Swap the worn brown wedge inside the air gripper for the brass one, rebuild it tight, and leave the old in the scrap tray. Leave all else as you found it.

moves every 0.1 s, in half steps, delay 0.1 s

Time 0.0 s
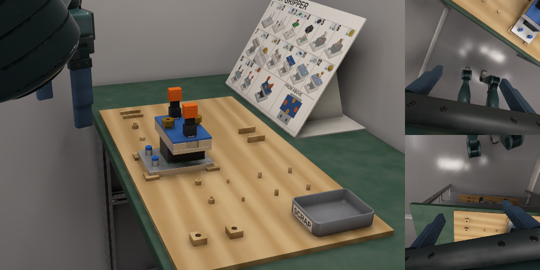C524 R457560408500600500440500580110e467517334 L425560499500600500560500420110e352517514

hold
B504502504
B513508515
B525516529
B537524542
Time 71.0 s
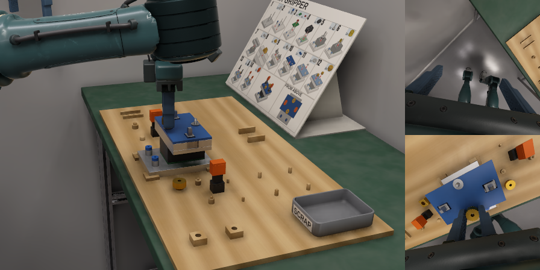C524 R486596485500600500522500402023e495533411 L400560562500600500582500442110e326517554

R500500498500378500500
R500500498500378500504e500500498
R500500498500380500500
R500500498500380500500
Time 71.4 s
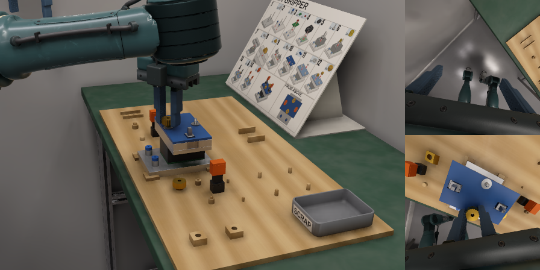C524 R486596485500600500590500456023e495533411 L400561562500600499582500442110e326517554

R500500498500380500500
R500500498502382500500e500500498
R500500498502380500500
R502500498500378498500
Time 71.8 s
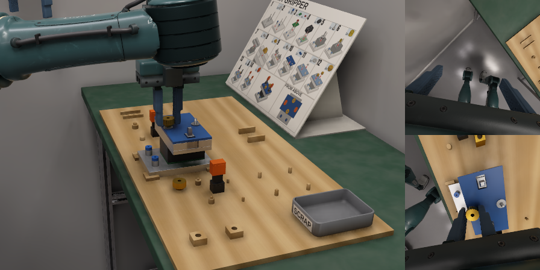C524 R485596485500600500591500542023e495534410 L400560562500600500582500442110e326517554

R502500498500378498500
R502500498500378498500e500500500
R502500498500380500500
R502500498500380500500
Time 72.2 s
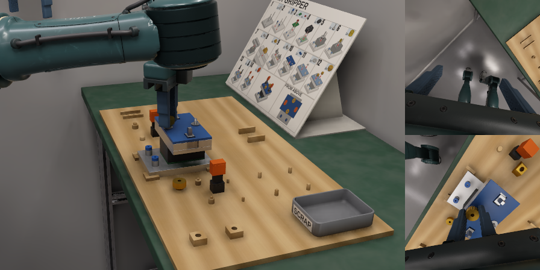C524 R485596485500600500524500597023e495535410 L400560562500600500582500442110e326517554

R502500498500378498500e500500498
R502500500500380498500
R502500500500380500500
R502500500500380500500
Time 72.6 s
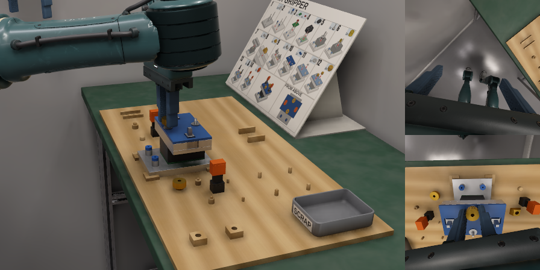C524 R485596485500600500439500579023e495535410 L400560562500600500582500442110e326517554

R502500500500380500500e500498500
R502500500502386500510
R502500500502430500507
R500502500500484500500
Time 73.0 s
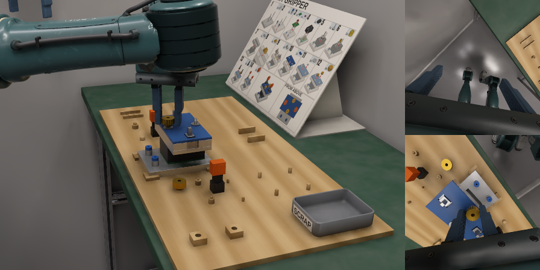C524 R486596485500600501400500509031e495536410 L400560562500600500582500442110e326517554

R498500500500542500500
R498500500500586500500
R500500500500606500500e500494498
R500500500500610500500
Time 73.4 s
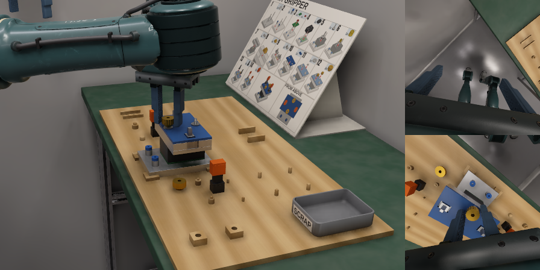C524 R486596485500600500411500545030e495536410 L400560562500600500582500442110e326517554

R500500500500610500500
R500500500500610502500
R500500500500608502500e500496498
R500500500500610500500
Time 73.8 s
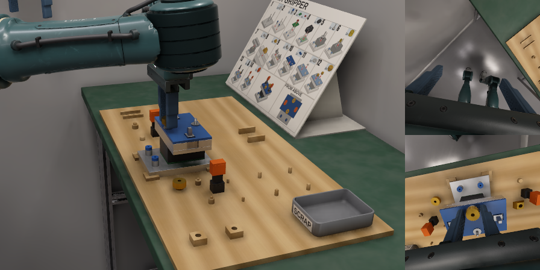C524 R486596485500600500471500596030e495536410 L400560562500600500582500442110e326517554

R500500500500612500500
R500500500500610500500e500494498
R500500500500610500500
R500500500500610500500
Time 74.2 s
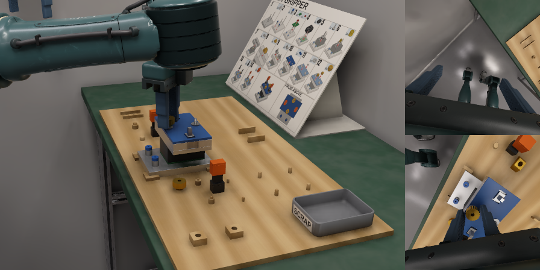C524 R486596485500600500551500586030e495535410 L400560562500600500582500442110e326517554

R500500500500610502500
R500500500500610502500e498492502
R500500500500608500500
R500500500500610500500
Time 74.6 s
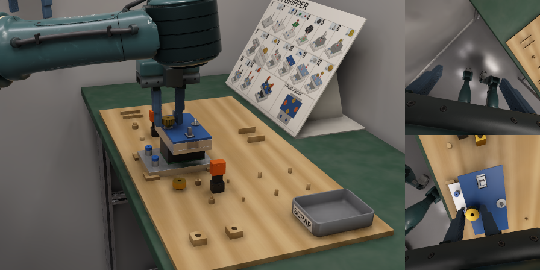C524 R486596485500600500598500522030e495534410 L400560562500600500582500442110e326517554

R500500500500610500500
R500500500500610500500
R500500500500610500500e498490502
R500500500500610500500
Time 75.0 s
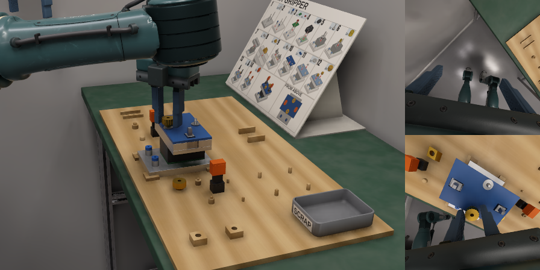C524 R486596485500600500583500444030e495534410 L400560562500600500582500442110e326517554

R498500500500610500500
R500500500500604500500
R500500500500566500500
hold
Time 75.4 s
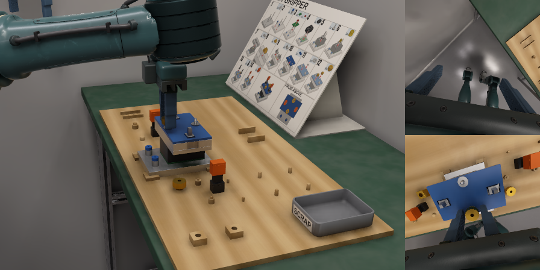C524 R486596485501600500522500402030e495533410 L400560562500600500582500442110e326517554

hold
hold
R500500500500450500488
R500500500500402500500e500498500
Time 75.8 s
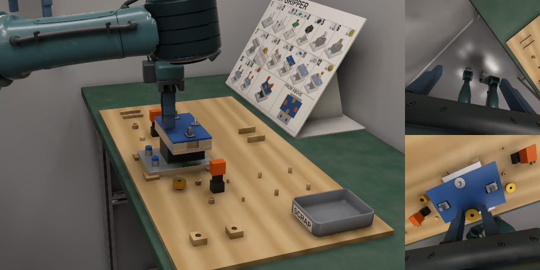C524 R486596485500600500522500402030e495533410 L400560562500600500582500442110e326517554

R500500500500382500500
R500500500500380500500
R500500500500380500500
R500500500500380500492e500500500
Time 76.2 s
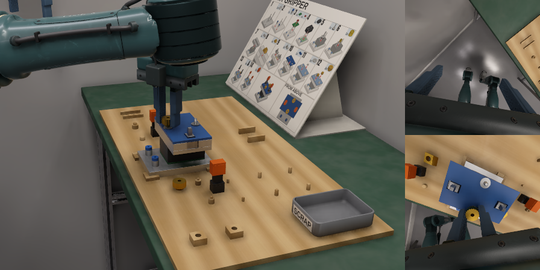C524 R486596485500600500589500453023e495533410 L400560562500600500582500442110e326516554

R500500500500380500500
R500500500500380498500
R500500500500380498500
R500500500500380500500e500500500
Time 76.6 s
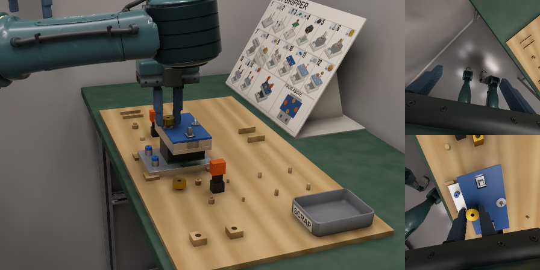C524 R486596485500600500592500540023e495534410 L400560562500600500582500442110e326517554

R500500500500380500500
R500500500500380500500
R500500500500380500500
R500500500502382500500e500500498
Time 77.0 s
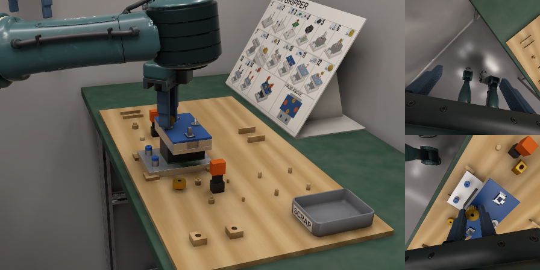C524 R486596485500600500527500596023e495535411 L400560562500600500582500442110e326517554

R500500500502382500500
R500500500500380500500
R500500498500380500500
R500500500500378500500e500498498
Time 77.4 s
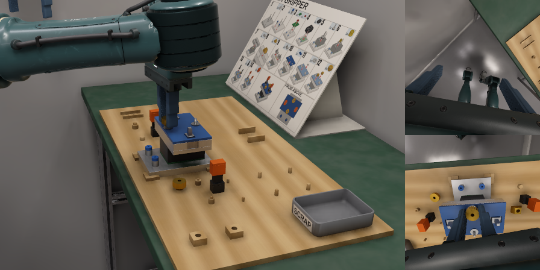C524 R486596485500600500442500582023e495535410 L400560562500600500582500442110e326517554

R500500500500380500500
R500500500500388498500
R502496500500430498500
R500494500500474500500
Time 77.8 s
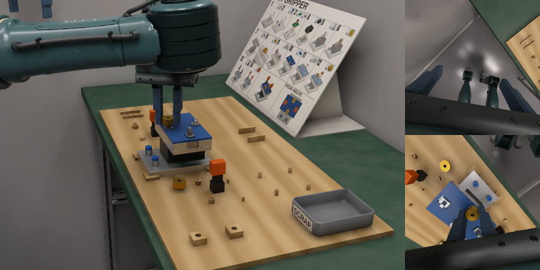C524 R486596485500600500401500513023e495536410 L400560562500600500582500442110e326517554

hold
hold
hold
R500470500500502500500
R500442500500508500500
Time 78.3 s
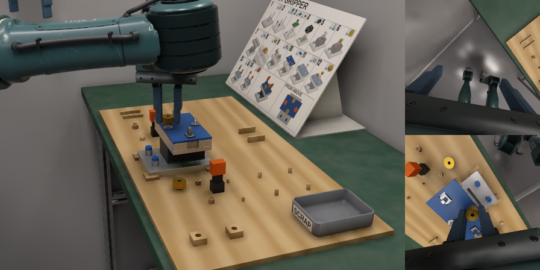C524 R486595485500600500400500508023e495536410 L400560562500600500582500442110e326517554

R495436505500528500500e497472505
R490452510500552500500
R484476515500576500500
R481496518500592500500
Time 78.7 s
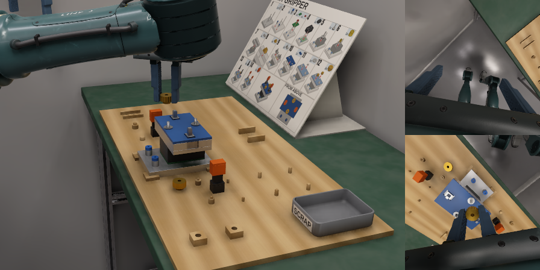C524 R484584486500600500404500529023e494531411 L400560562500600500582500442110e326516554

R479512518500600502500e498492525
R479522520500602502500e498492525
R481524519500602500500
R481524519500602500500
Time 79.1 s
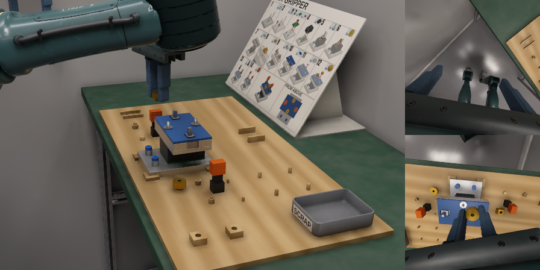C524 R480585490500600500446500584023e494530416 L400560562500600500582500442110e326517554

R479526518500602500500
R479526518502602500500e498496523
R479524518502602500500e497494521
R479522520500602502500e498498523
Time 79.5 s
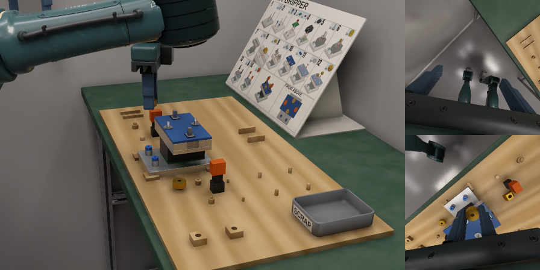C524 R476591494500600500519500598023e494530421 L400560562500600500582500442110e326517554

R479524520500602502500e497498527
R481526519500604500500
R481524518500604500500
R479526518500602500500
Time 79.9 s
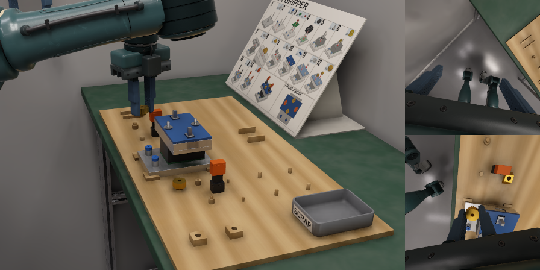C524 R472596498500600500582500558023e493529427 L400560562500600500582500442110e326517554

R479532520500604500500
R479542520500600500500e495506531
R484558515500584500500e497512527
R488568510500562500500e497522527
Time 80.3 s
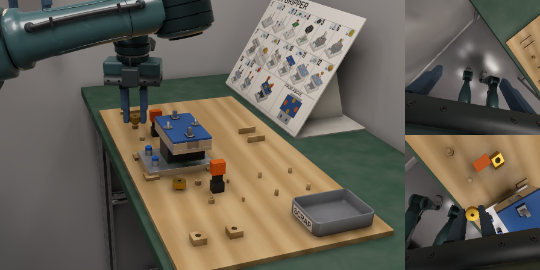C524 R467603502500600500599500486023e492531433 L400560562500600500582500442110e326516554

R491562506500536502500
R496546503502516500500
R500524500
R500508500500500500510
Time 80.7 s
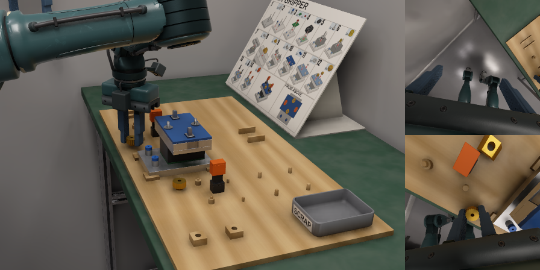C524 R465616504500600500590500457023e492535438 L400560562500600500582500442110e326517554

R500500500500500500509
R500500500
hold
hold
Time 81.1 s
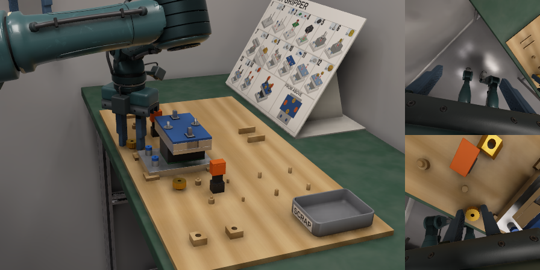C524 R465617504501600500590500456032e492536438 L400560562500600500582500442110e326517554

hold
R500472500
R500442500
R500418500
R502408500
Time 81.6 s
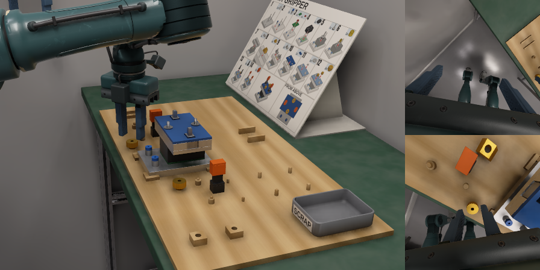C524 R465609504501600501590500456032e492533437 L400560562500600500582500442110e326517554

R502410500e495458485
R504422497498496500540e494462489
R518450489498482500540
R539478477500466500540
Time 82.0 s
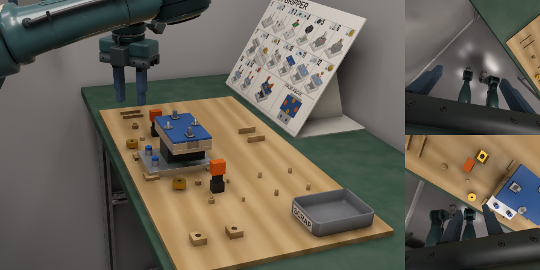C524 R466591503500600500591500459042e491525433 L400560562500600500582500442110e326517554

R563498463500450500540
R577508452500436500534
R583514449500430500500
R579514452500432498500
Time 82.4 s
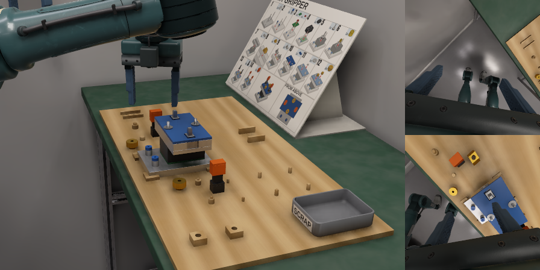C524 R480591495500600500600500498078e493528423 L400560562500600500582500442110e326517554

R562516461500446498500
R540516475500464500500
R520512488500482500500
R508504497
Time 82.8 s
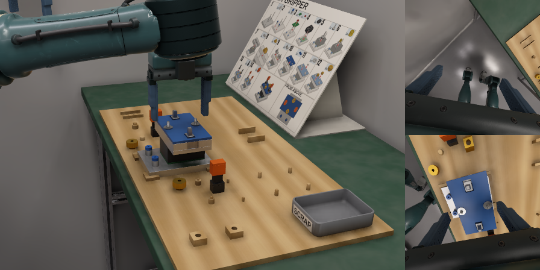C524 R492594488500600500595500532090e495532412 L400560562500600500582500442110e326517554

hold
hold
R500516500
R500528500e500502502
R500526498
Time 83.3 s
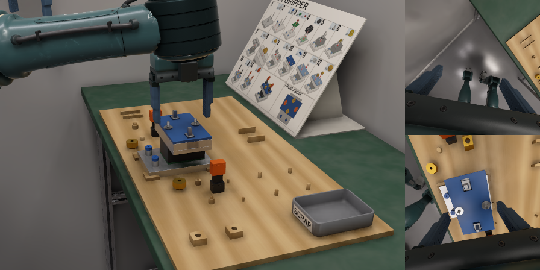C524 R492595487500600500594500533090e495533412 L400560562500600500582500442110e326517554

R500512500
R500506500
hold
hold
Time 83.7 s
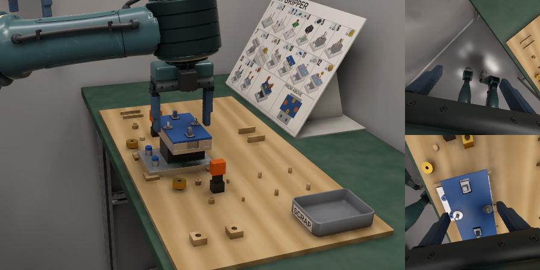C524 R492599487500600500594500533090e495533412 L400560562500600500582500442110e326517554

R500500500500498500481
hold
hold
hold
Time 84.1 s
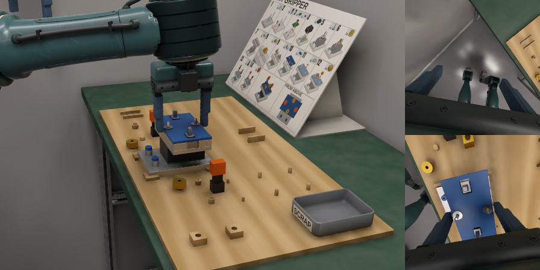C524 R492599487500600500594500534076e495533412 L400560562500600500582500442110e326517554

hold
hold
R500500500500500500492
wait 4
R500470500
R500442502
R501428508
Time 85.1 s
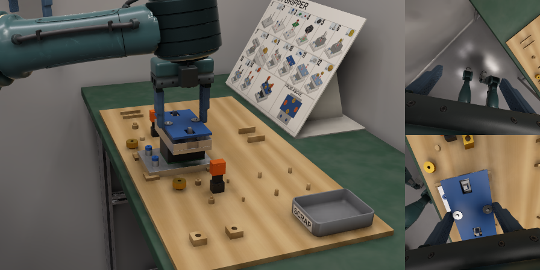C524 R492595487500600501594500534076e495533412 L400560562500600500582500442110e326517554

R505436519
R514468546
R521504574
R523532587e492496593
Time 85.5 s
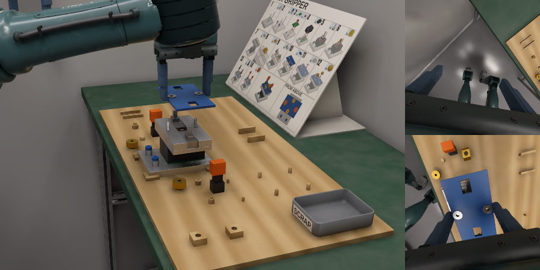C524 R494585494500600500594500534076e494529416 L400560562500600500582500442110e326517554

R524542591e488506593
R526544593
R526548591
R525554587
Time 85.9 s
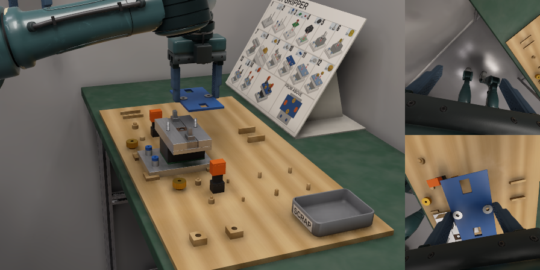C524 R500594514500600500594500534076e491531437 L400560562500600500582500442110e326516554

R521566577
R515578552
R508584525500500498500
R503572508
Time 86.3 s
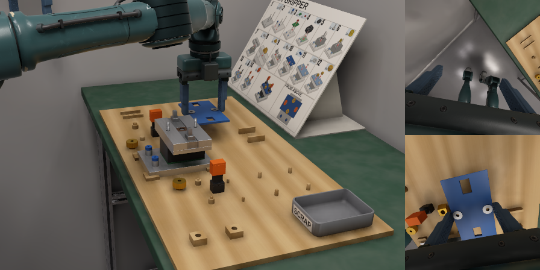C524 R503608528500600500594500534076e485539454 L400560562500600500582500442110e326516554

R502550502
R502524500
R500508500500500500510
hold
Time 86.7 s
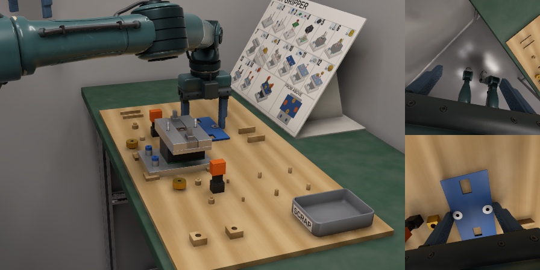C524 R503617528501600500594499534076e483545457 L400560562500600500582500442110e326516554

hold
hold
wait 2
R500470498500500500503
R499436492
